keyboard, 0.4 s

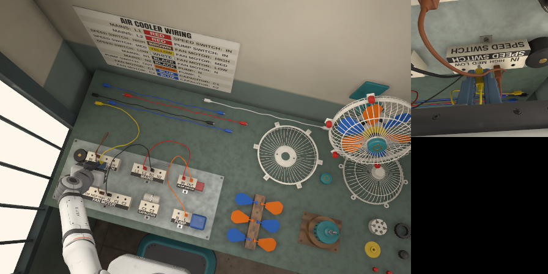R -394 1183 220, 13 85 51, -97 -1 25, 11. Base. Camera 1255, 0 96 27, 100 0 0

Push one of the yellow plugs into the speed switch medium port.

> d5 f5 w18 x10
